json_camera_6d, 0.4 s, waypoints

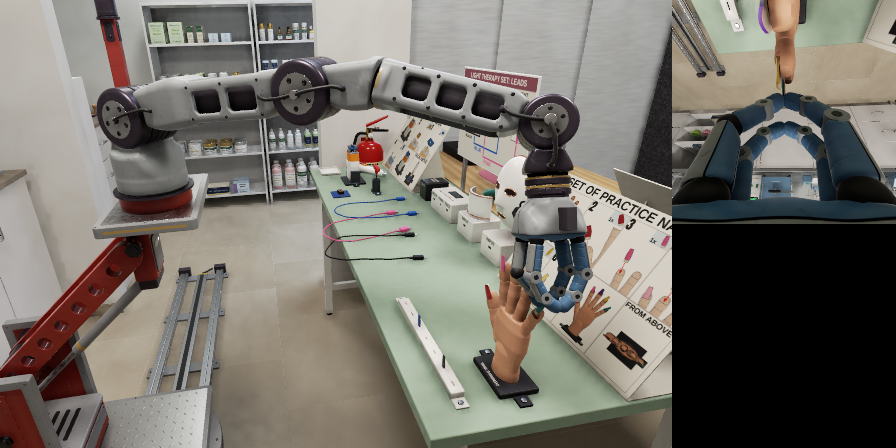R 310 110 619, 4 100 3, 99 -5 11, 0, tips 18 -6 146, 18 6 146, -18 5 145, -18 -5 145. Base. Camera 577, -3 -92 -40
{"arm": {"position": [0.310, 0.110, 0.619], "rotation": [-0.111, -0.025, 0.994, 0.993, -0.046, 0.110], "gripper": 0.000, "thumb": [0.018, -0.006, 0.146], "index": [0.018, 0.006, 0.146], "middle": [-0.018, 0.005, 0.145], "ring": [-0.018, -0.005, 0.145]}, "base": [0.000, 0.000, 0.000]}

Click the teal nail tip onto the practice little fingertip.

{"arm": {"position": [0.310, 0.117, 0.627], "rotation": [-0.111, -0.024, 0.994, 0.993, -0.046, 0.110], "gripper": 0.000, "thumb": [0.018, 0.009, 0.138], "index": [0.019, -0.016, 0.134], "middle": [-0.018, -0.015, 0.134], "ring": [-0.018, 0.015, 0.134]}, "base": [0.000, 0.000, 0.000]}
